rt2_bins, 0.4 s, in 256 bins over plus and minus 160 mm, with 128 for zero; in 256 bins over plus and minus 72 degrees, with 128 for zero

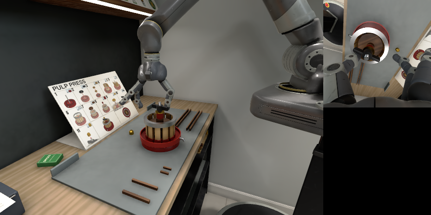R 463 353 184, 0 0 -100, 77 64 1, 90, tips 0 -58 176, 30 125 157, 0 56 178, -30 125 157. Base. Camera -89 778 429, 71 -61 -35, -65 -76 -2

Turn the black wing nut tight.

0 143 166 128 128 128 128 100 128 128 128 128 128 128 128 128 128 128 128 128 128 128 128
